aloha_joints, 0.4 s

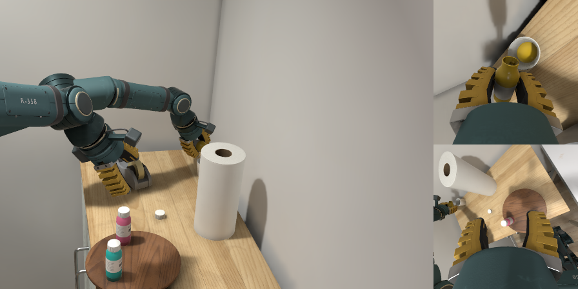R joints 23 14 54 118 -58 41 -91, 522 -69 1179, 56 13 -82, -33 -87 -37, 62. L joints -5 67 -48 44 27 43 98, 809 364 983, 47 17 -87, -73 -48 -48, 31. Torso joints 115. Camera 391 -936 1725, 30 83 -47, 95 -29 10
[-0.082, 1.177, -0.839, 0.769, 0.478, 0.753, 1.705, 0.35, 0.408, 0.242, 0.936, 2.051, -1.021, 0.717, -1.597, 0.71, 0.115]

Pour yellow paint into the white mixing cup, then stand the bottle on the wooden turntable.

[-0.125, 1.293, -1.016, 0.631, 0.333, 0.882, 1.837, 0.00, 0.407, 0.242, 0.936, 2.051, -1.021, 0.717, -1.597, 0.70, 0.115]
